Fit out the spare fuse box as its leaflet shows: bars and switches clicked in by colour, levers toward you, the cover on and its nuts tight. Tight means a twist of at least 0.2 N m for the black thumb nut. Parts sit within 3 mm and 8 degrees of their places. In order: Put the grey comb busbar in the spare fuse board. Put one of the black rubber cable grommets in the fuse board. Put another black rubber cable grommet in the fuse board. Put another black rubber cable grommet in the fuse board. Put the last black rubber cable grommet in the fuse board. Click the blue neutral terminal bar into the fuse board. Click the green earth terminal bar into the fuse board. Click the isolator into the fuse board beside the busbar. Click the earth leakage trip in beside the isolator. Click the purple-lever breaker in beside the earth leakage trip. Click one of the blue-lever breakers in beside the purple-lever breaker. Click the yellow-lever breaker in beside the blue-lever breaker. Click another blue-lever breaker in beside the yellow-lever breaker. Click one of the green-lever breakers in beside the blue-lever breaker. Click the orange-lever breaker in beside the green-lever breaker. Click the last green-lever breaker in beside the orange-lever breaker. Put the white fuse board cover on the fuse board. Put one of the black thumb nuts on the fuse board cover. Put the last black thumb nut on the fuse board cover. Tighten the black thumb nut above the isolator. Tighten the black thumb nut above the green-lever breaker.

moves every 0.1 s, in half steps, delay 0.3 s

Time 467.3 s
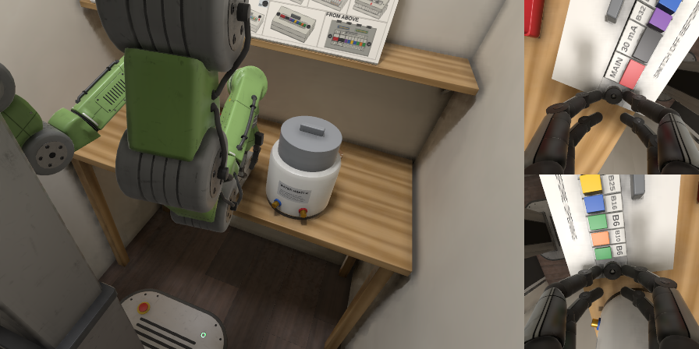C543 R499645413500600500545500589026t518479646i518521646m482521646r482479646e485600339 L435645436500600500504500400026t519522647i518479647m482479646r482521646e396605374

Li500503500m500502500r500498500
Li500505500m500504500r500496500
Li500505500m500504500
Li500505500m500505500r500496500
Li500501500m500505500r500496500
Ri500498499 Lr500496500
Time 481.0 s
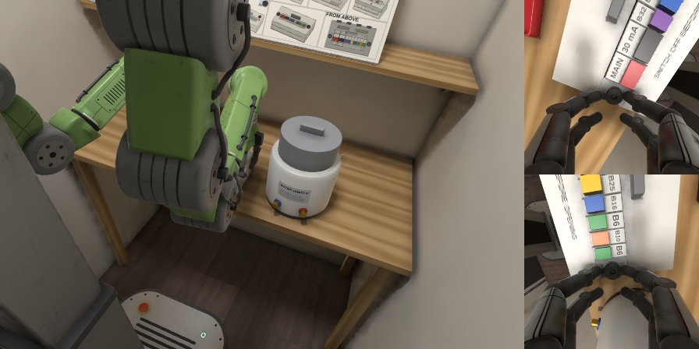C543 R499645413500600500545500589025t518479646i518521647m482521646r482479646e485600339 L435645436500600500504500400027t519523646i518479646m482479647r482521647e396605374

Li500505500m500505500r500495500
Lm500505500
Li500505500m500505500r500495500
Li500505500m500506500r500495500
Li500505500m500506500r500495500
Li500499500m500506500r500495500
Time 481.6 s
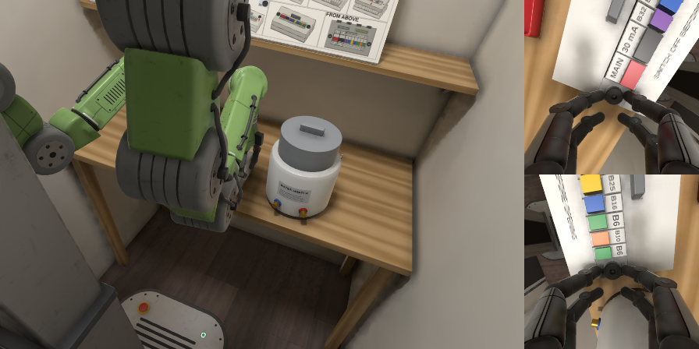C543 R499646413500600500545500589026t518479646i518521646m482521646r482479646e485600339 L435645436500600500504500400024t519523646i518483647m482484647r482516647e396605374

Li500499500m500506500r500495500
Lm500506500r500495500
Lm500506500r500495500
Li500502499m500502499r500497500
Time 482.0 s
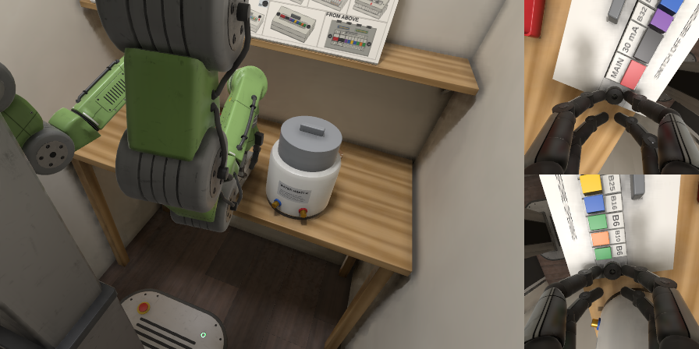C543 R499646413500600500545500589026t518479646i518521646m482521646r482479646e485600339 L435645436500600500504500400024t519523646i518484647m482490647r482511647e396605374

Lt500490497i500516494m500514493r500487493
Lt500479492i500531484m500528481r500472482
Lt500470485i500542472m500539469r500461470
Lm500538470r500463471
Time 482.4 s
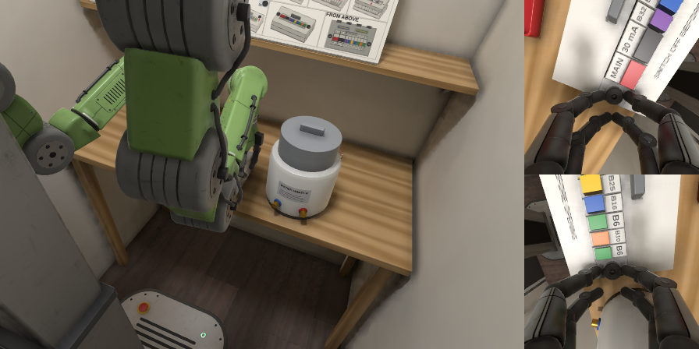C543 R499646413500600500545500589026t518479646i518521646m482521646r482479646e485600339 L435645436500600500504500400021t519522646i518485647m482494647r482507647e396605374

Lt499471486i500541473m500538471r500462472
Lt499471486
hold
Ri500498500
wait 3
L500498500500516500500
L501498504500532500500
L501498504500540500500
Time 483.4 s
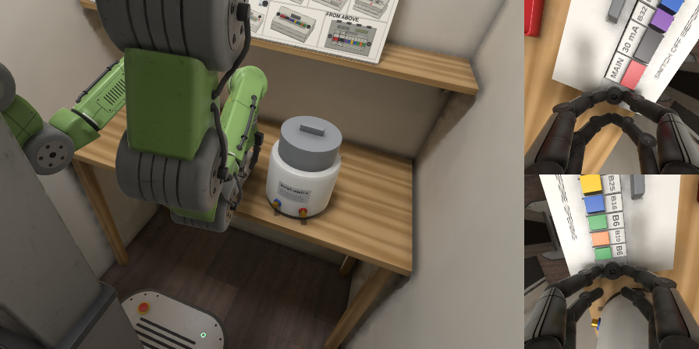C543 R499645413500600500545500589026t518479646i518521647m482521646r482479646e485600339 L435645436500600500504500400017t519520645i518486646m482496645r482505645e396605374

L501498504500540500500
L501498504500542500500
L499498504500538500500
Ri500499499 L496498503500524500500
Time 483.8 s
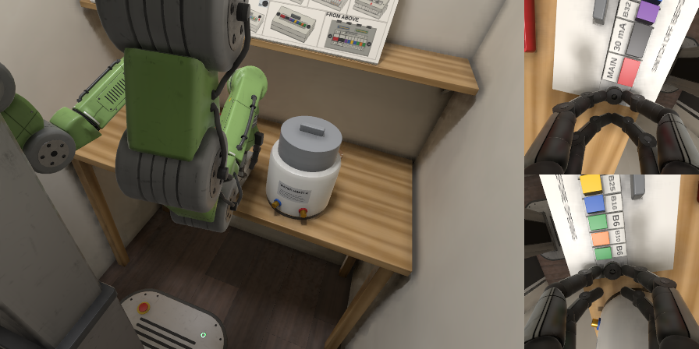C543 R499645413500600500545500589026t518479646i518521647m482521646r482479646e485600339 L435645437500600500481500402018t519520645i518486646m482496645r482505645e396605375

L492498501500510500500
L492498501
hold
L498498498500500500500
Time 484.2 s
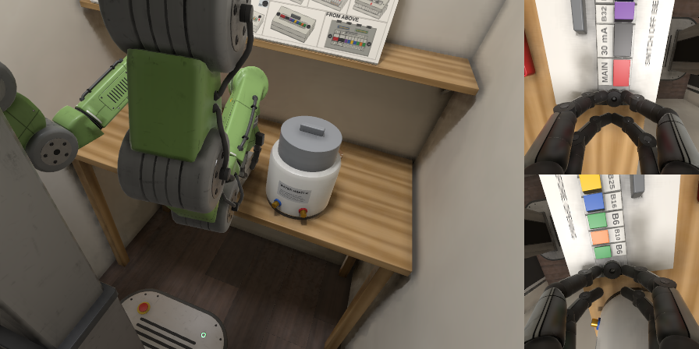C543 R499646413499600500545500589026t518479646i518521647m482521646r482479646e485600339 L436645438500600499463500407016t520519645i518487646m482496645r482505645e397605375

hold
hold
hold
L498498498
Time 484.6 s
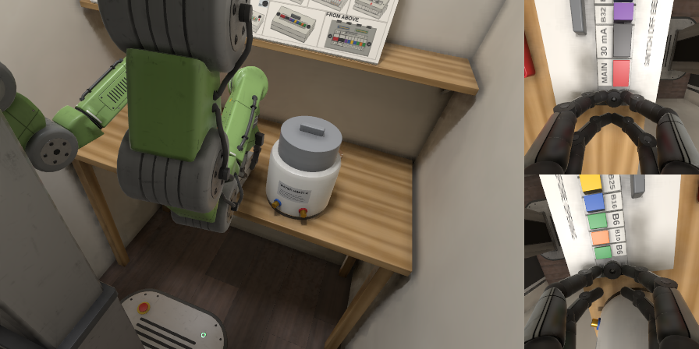C543 R499646413500600500545500589026t518479646i518521646m482521646r482479646e485600339 L436645438500600499463500407015t519519645i518487646m482496645r482505645e397605375

hold
Lm500537471r500463472
Ri500498500 Lm500536471r500464472
L498498498r500465472
Lm500535471
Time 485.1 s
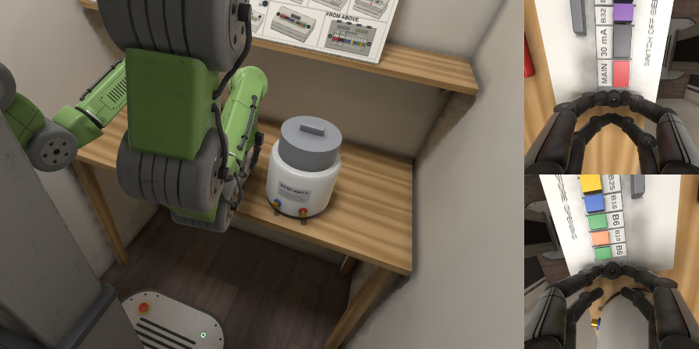C543 R499646413500600500545500589026t518479646i518521647m482521646r482479646e485600339 L437645438500600499463500407015t519519645i518488646m482496645r482505645e397605375

Lr500466472
Lm500534472r500467473
Lm500533472r500468473
Lt500484494i500524488m500517488r500483488
Lt500498499i500503499m500496500r500503500
Lt500501500i500499500m500492501r500507501
Lt500501500i500499500m500492502r500508502
Ri500497499 L500500498t500501500i500499500m500494501r500506501
Lt500502500i500499500
